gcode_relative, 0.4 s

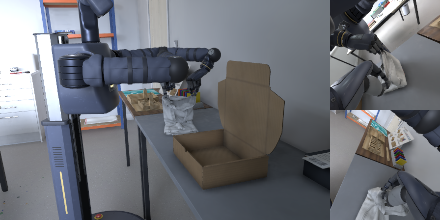R 324 260 170, -1 0 -100, 6 100 -1, 0, tips 13 41 123, 16 54 124, 7 45 63, -10 43 56, -22 42 51. L 474 288 171, 0 -1 -100, 94 34 0, 0, tips 16 -41 123, 17 -55 124, 7 -45 63, -11 -43 56, -22 -42 51. Base. Camera 419 -1044 433, -7 96 -25, 100 7 -4

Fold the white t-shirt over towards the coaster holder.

T1 G91 G1 X-7.1 Y29.0 Z5.0 A0.3 B-0.2 C8.0 S0.0
T2 G91 G1 X-6.4 Y27.4 Z3.7
